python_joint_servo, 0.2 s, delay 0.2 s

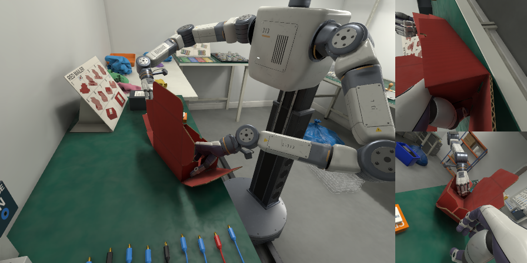R joints 66 65 -89 86 143 -56 -102, 498 -274 90, 11 31 -95, -3 95 31, 32, tips 15 23 125, 21 70 125, 4 70 125, -12 71 122, -28 73 109. L joints 24 45 -61 114 4 -38 -21, 513 115 23, 76 17 -62, -16 98 7, 0, tips 15 -41 123, 20 -53 125, 2 -52 125, -12 -50 121, -25 -50 108. Torso joints 730. Base. Camera 773 556 496, -45 -73 -52, -87 49 6
right.servo_j([1.151, 1.143, -1.561, 1.499, 2.496, -0.983, -1.785])
right.gripper.move(0.032)
right.move_thumb(0.015, 0.023, 0.125)
right.move_index(0.021, 0.070, 0.125)
right.move_middle(0.004, 0.070, 0.125)
right.move_ring(-0.012, 0.071, 0.122)
right.move_little(-0.028, 0.073, 0.109)
left.servo_j([0.421, 0.778, -1.072, 1.985, 0.076, -0.658, -0.375])
left.gripper.move(0.000)
left.move_thumb(0.015, -0.041, 0.123)
left.move_index(0.020, -0.053, 0.125)
left.move_middle(0.002, -0.052, 0.125)
left.move_ring(-0.012, -0.050, 0.121)
left.move_little(-0.025, -0.050, 0.108)
torso.move(0.730)
base.move(0.000, 0.000, 0.000)

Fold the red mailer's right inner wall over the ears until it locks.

right.servo_j([1.050, 1.049, -1.444, 1.323, 2.602, -1.149, -1.954])
right.move_index(0.021, 0.070, 0.126)
right.move_middle(0.004, 0.070, 0.126)
left.servo_j([0.403, 0.773, -1.064, 1.969, 0.043, -0.640, -0.368])
left.move_thumb(0.020, -0.078, 0.102)
left.move_index(0.019, -0.032, 0.114)
left.move_middle(0.005, -0.040, 0.119)
left.move_ring(-0.011, -0.045, 0.118)
left.move_little(-0.026, -0.050, 0.108)
